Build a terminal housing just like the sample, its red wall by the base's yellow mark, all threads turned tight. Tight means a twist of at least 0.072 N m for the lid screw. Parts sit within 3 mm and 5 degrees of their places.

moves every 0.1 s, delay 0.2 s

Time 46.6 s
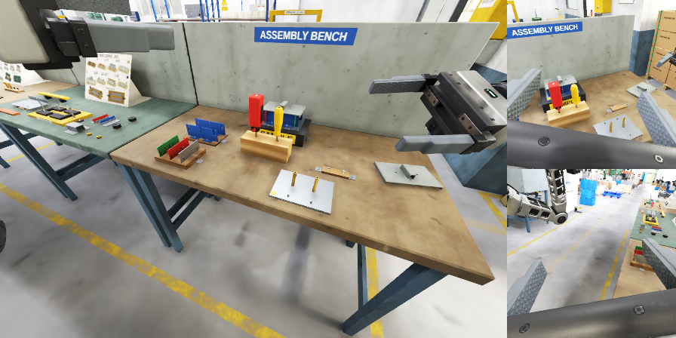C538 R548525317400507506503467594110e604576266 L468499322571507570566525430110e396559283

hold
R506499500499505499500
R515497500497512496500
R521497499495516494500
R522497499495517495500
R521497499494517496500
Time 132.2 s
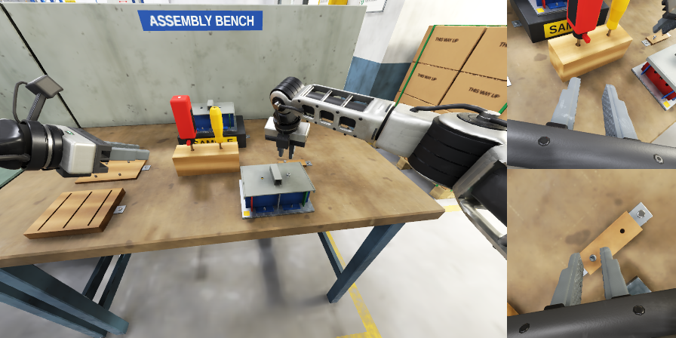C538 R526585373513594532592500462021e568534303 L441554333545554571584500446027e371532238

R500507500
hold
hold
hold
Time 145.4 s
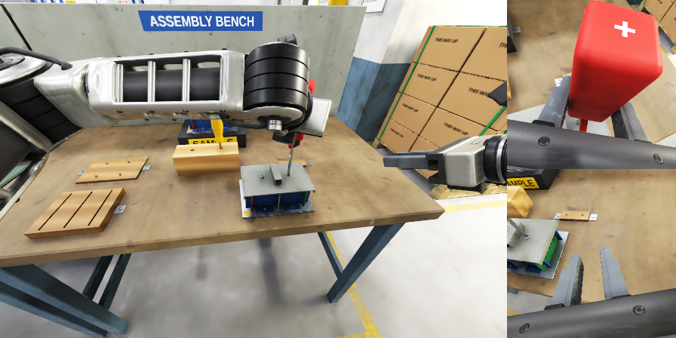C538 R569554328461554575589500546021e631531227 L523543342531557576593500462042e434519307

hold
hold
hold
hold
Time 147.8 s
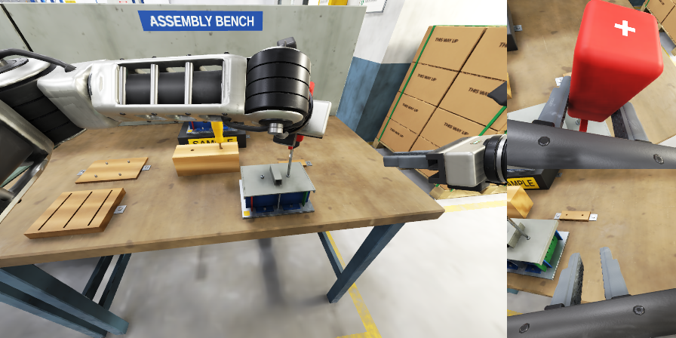C538 R569554328461554575589500546021e631531227 L523544342530557577593500464042e435519307

L501494500
L499487500
L491479498e491487496
L482478496
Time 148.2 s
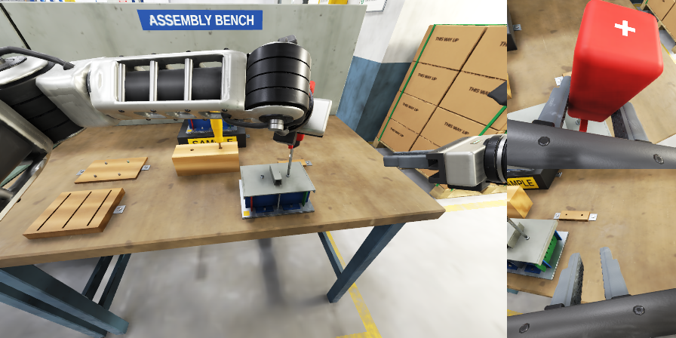C539 R569554327461554574589500546021e631531227 L523543342531558575593500462042e434518306

L475490495
L471498495
L474504496
L481509497
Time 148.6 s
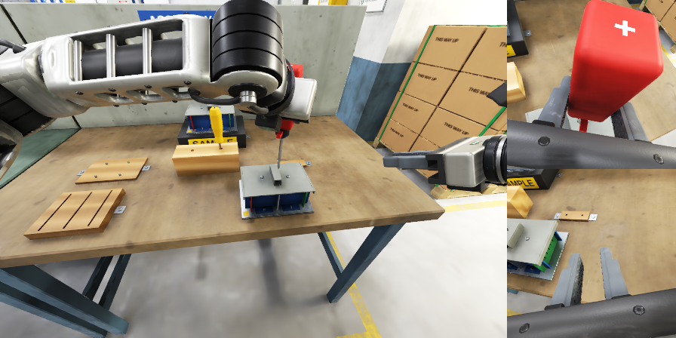C538 R569554328461554575589500546021e631531227 L513537340531558576592500462042e424516304

L490507498
hold
L500499500
hold
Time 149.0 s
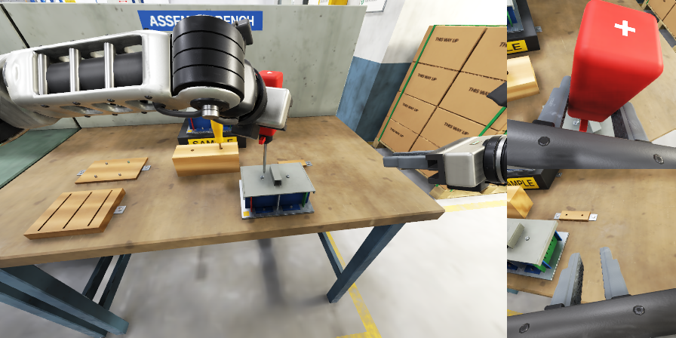C538 R569554328461554575589500546021e631531227 L507540339531558576592500462042e419518303

L500500500
L498503501
L497506501
L498508501
L499508500
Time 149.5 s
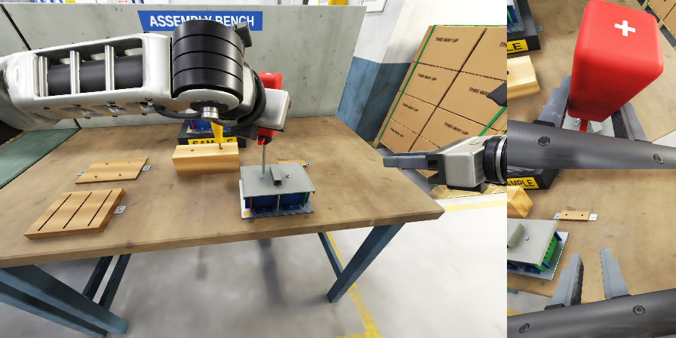C538 R569554328461554575589500546021e631531227 L507542340531558576593500462042e418519303

L500506499
L500506499
L500508500
L500510501
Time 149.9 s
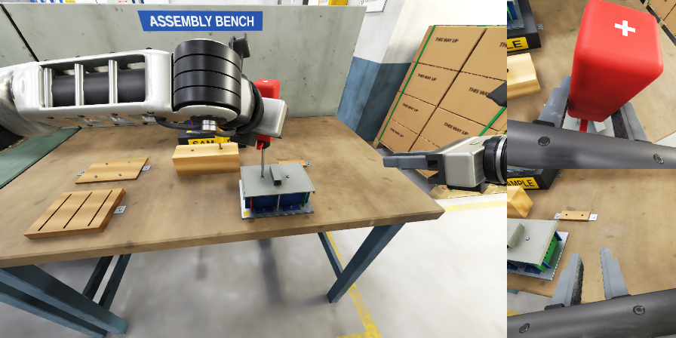C538 R569554328461554575589500546021e631531227 L507543340531557576592500462042e418520303

hold
hold
L501510501
hold
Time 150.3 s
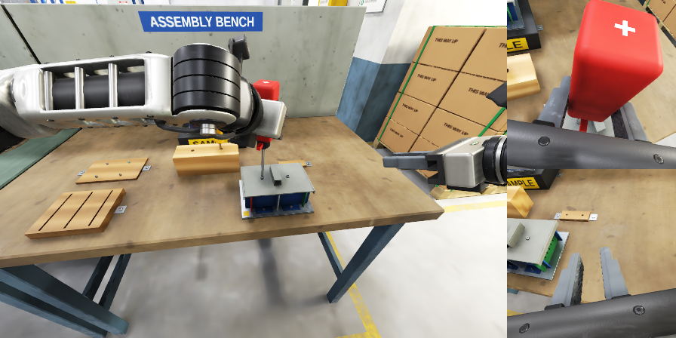C538 R569554328461554575589500546021e631531227 L507543340531556576592500462042e418521303

L501510501
hold
hold
hold
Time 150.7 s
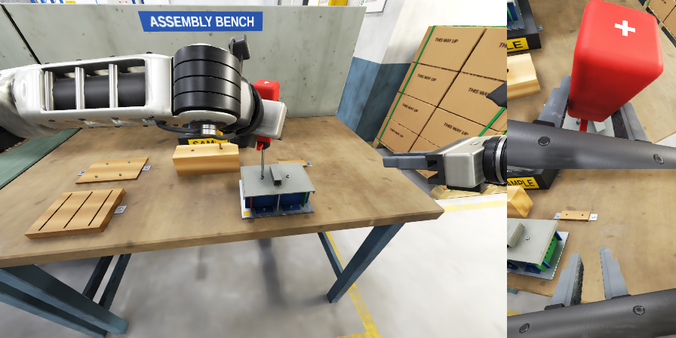C538 R569554328461554575589500546021e631531227 L507544340531556577593501462042e418521303

L501510501
hold
L501510501
hold
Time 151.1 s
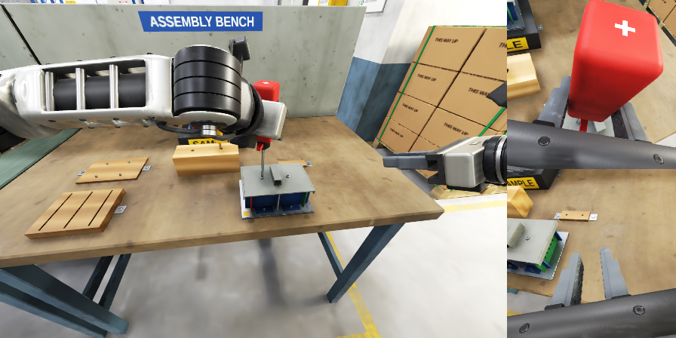C538 R569554328461554575589500546021e631531227 L507544340531556577593501462042e418521303

L500509501
hold
hold
L501509501
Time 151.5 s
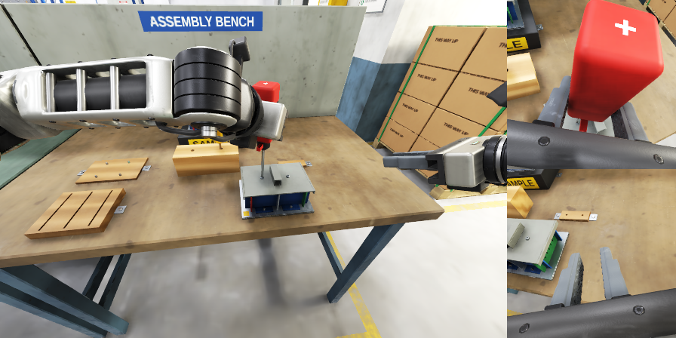C538 R569554328461554575589500546021e631531227 L507544340531556577593500462042e418521303

hold
L500510501
hold
hold
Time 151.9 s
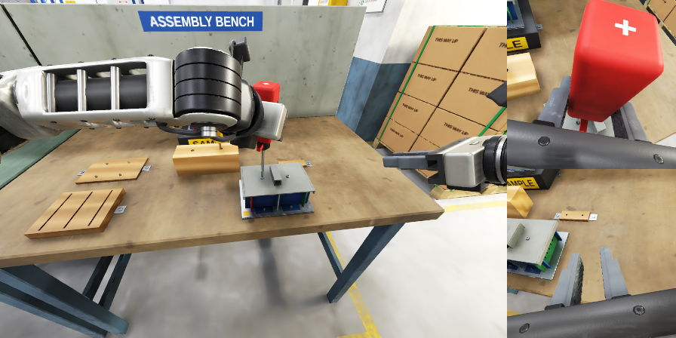C538 R569554328461554575589500546021e631531227 L507544340531556577593501462042e418521303

hold
hold
hold
L501509501
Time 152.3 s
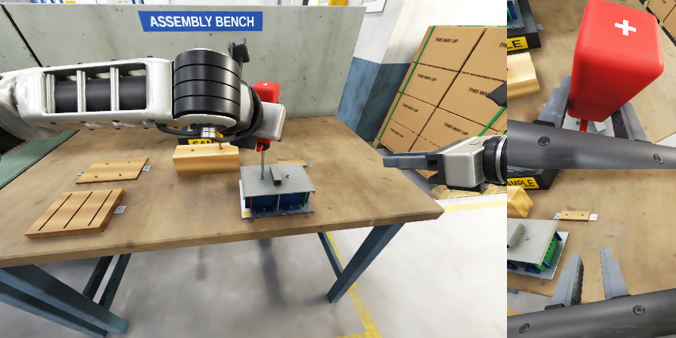C538 R569554328461554575589500546021e631531227 L507544340531556576593500462042e418521303

hold
hold
hold
hold
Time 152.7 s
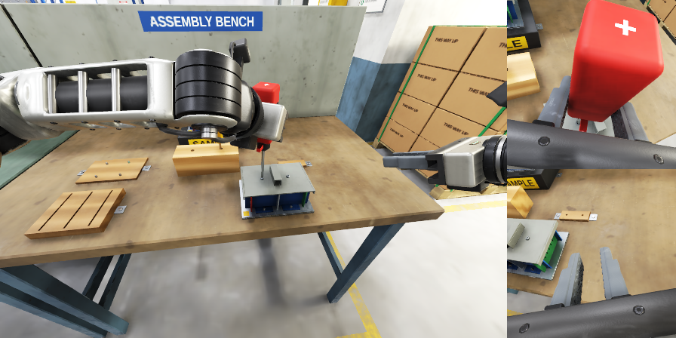C538 R569554328461554575589500546021e631531227 L507545340531557576593501462042e418521303

hold
hold
hold
hold
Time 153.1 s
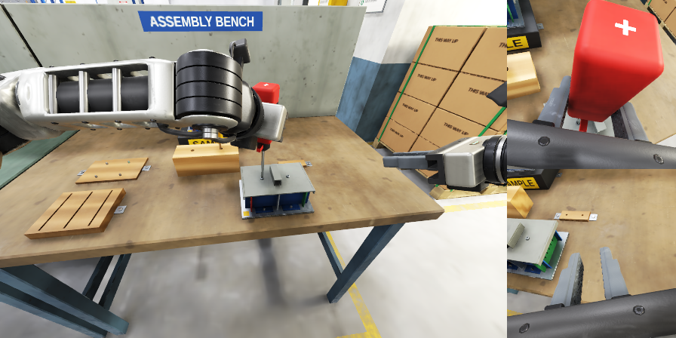C538 R569554328461554575589500546021e631531227 L507545340530557577593500463042e418521303

hold
hold
hold
hold
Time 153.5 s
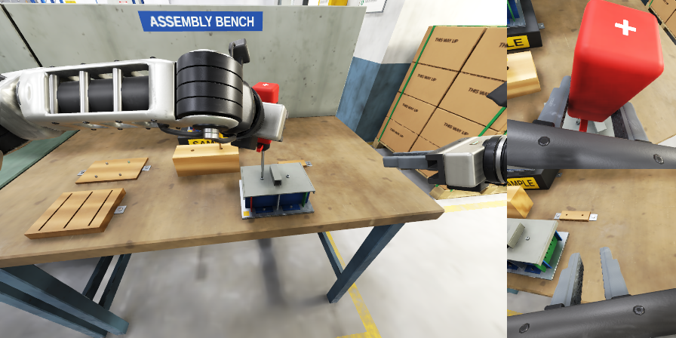C538 R569554328461554575589500546021e631531227 L506545340530557577593500464042e419521303

hold
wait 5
L501504500
L501499500e497495498
L501493500
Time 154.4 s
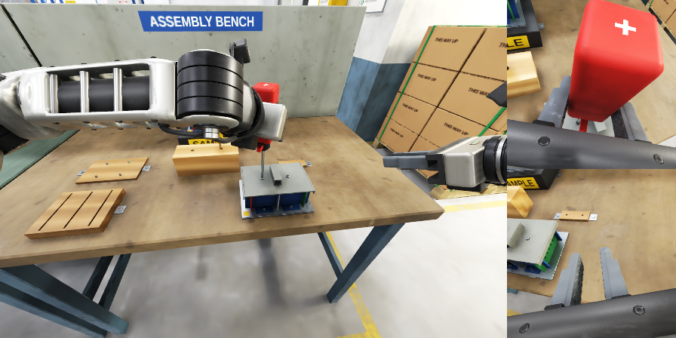C538 R569554328461554575589500546021e631531227 L506545340530557577593500464042e418521303

L499485501
L487473504500498500500
L471466509501492499500
L458483515500487500500
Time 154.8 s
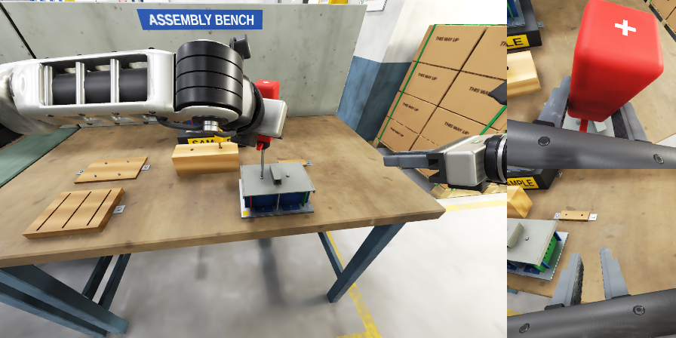C538 R569554328461554575589500546021e631531227 L504538341529558576593500464042e417517302

L449495520500484500500
L445502520500483500500e473504486
L445506519500483500500e475503485
L446508519500483501500
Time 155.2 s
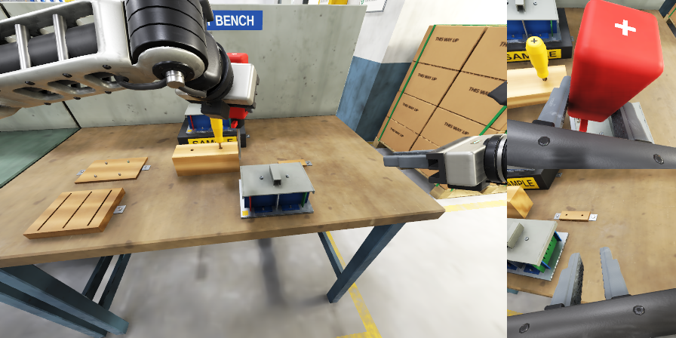C538 R569554328461554575589500546021e631531227 L483535348512558581599500486042e406517296

L448508519500484501500
L454507516500486500500
L464506512501489500500
L480504506501494500500
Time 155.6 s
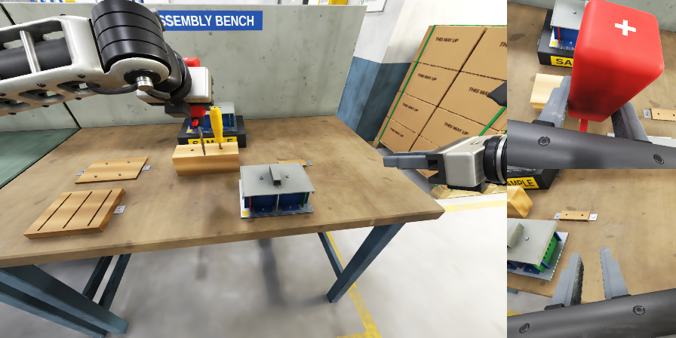C538 R569554328461554574589500546021e631531227 L463538356494558581600500507042e397520290

hold
hold
L501499500
L500499503
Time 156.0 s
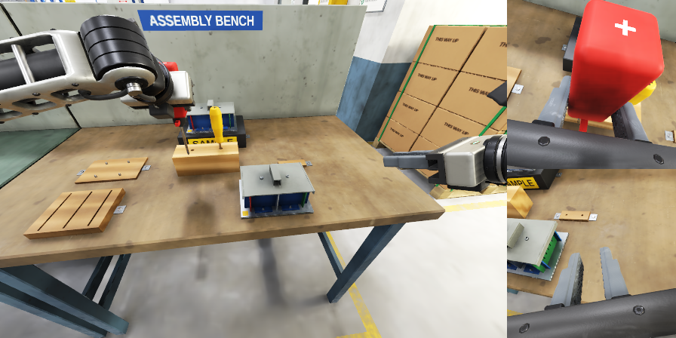C538 R569554328461554575589500546021e631531227 L455539358488557581599500515042e395521289

L499500515
L497502527
L496504528
L497504522
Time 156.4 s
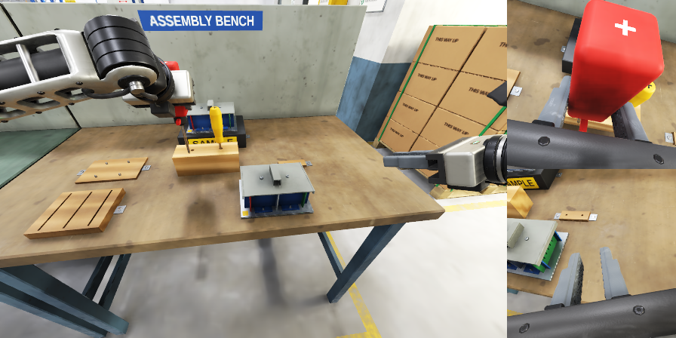C538 R569554328461554575589500546021e631531227 L455540363488558581599500515042e397522290

L499505512
L500507504e500500500
L500510501
L500513500
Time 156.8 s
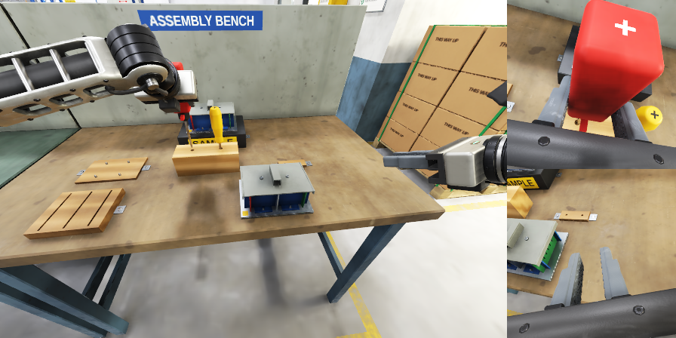C538 R569554328461554575589500546021e631531227 L454542371488558581599500515042e398523291

L500521499
L500527499500500500500
L500528500
L500523500
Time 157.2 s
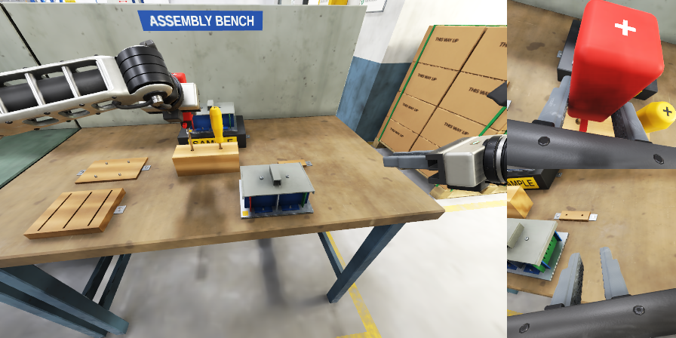C538 R569554328461554575589500546021e631531227 L453552371488557581599500515042e397527291

L500516499
L500509499
L500504500
hold
